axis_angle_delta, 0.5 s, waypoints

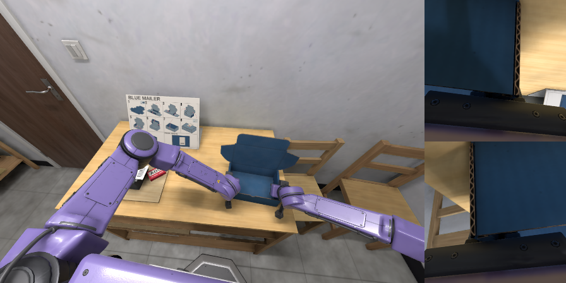R 504 -242 27, 58 -3 -81, 4 100 -1, 14. L 513 -7 29, 60 -1 -80, 4 100 1, 14. Base. Head 9 48. Camera 127 12 733, 66 10 -74, 16 -99 0

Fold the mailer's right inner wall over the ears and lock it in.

right position: 0.1 0.0 0.0; gripper: 1.3
left position: 0.1 0.0 0.0; rotation: -0.01 0.91 -0.42 0.1; gripper: 1.3
base: 0.0 0.0 0.0
